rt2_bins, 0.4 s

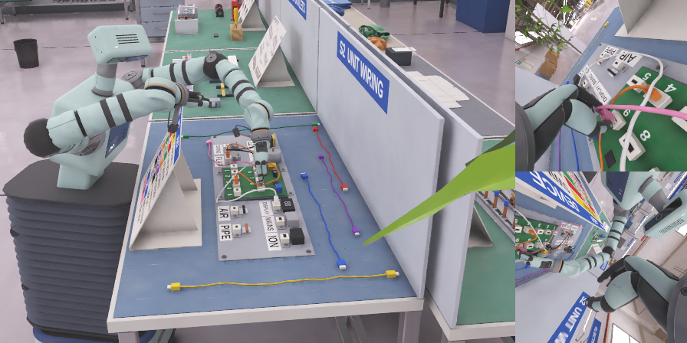R 509 -232 1151, 77 56 -31, -59 80 -4, 20, tips 13 17 104, 13 62 105, 6 37 63. L 618 -61 852, 5 1 -100, -25 97 0, 5, tips 11 -27 104, 15 -52 105, 5 -38 54. Base. Camera 906 -1742 1660, -16 89 -42, 99 17 -2

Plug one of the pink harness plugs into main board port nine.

0 128 128 128 128 128 128 193 128 128 128 128 128 128 128 128 128 126 128 125 129 128 133 255 128 127 127 128 128 128 128 128 127 128 128 128
